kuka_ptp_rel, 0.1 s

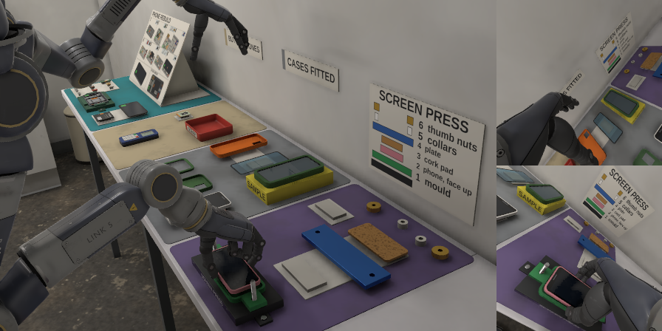R joints -23 -17 9 120 -6 -67 15, 373 -157 44, 0 0 -100, 100 1 0, 53, tips 15 11 124, 24 80 125, 7 80 125, -10 43 56, -22 42 51. L joints 45 67 -45 92 56 -95 6, 555 251 312, 0 -1 -100, -95 31 0, 96, tips 15 12 123, 21 -106 124, 4 -106 125, -13 -107 122, -28 -104 102. Torso joints 665. Base. Camera 107 -877 610, 36 82 -44, 89 -44 -9

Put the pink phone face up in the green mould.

R: PTP_REL {A1 0.03, A2 0.06, A3 0.04, A4 -0.32, A5 0.03, A6 0.26, A7 -0.04}
R: GRIP(38.9)
